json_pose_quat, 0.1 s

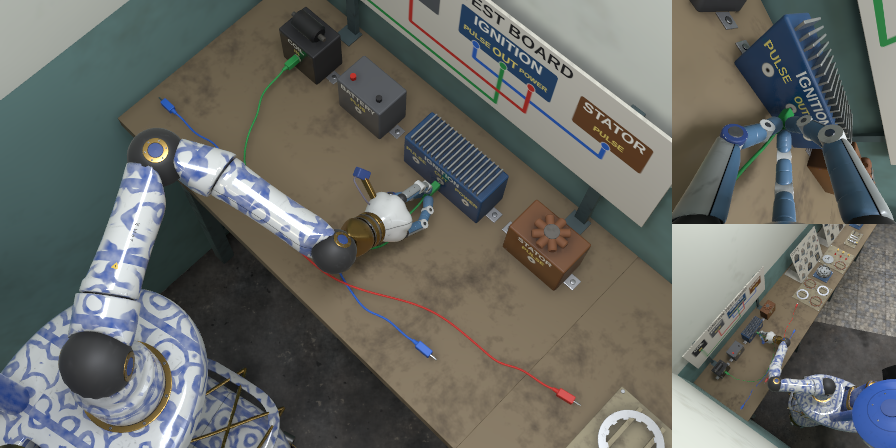R 624 -264 63, 85 -21 -49, 4 -90 44, 6, tips 0 -11 147, 9 5 147, -10 6 147. Camera 6 -545 1550, 30 24 -92, 53 -85 -5
{"arm": {"position": [0.624, -0.264, 0.063], "rotation": [0.188, 0.854, 0.124, 0.468], "gripper": 0.006, "thumb": [0.000, -0.011, 0.147], "index": [0.009, 0.005, 0.147], "middle": [-0.010, 0.006, 0.147]}}

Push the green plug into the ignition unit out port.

{"arm": {"gripper": 0.000, "thumb": [0.000, -0.010, 0.147], "index": [0.008, 0.005, 0.147], "middle": [-0.008, 0.005, 0.147]}}
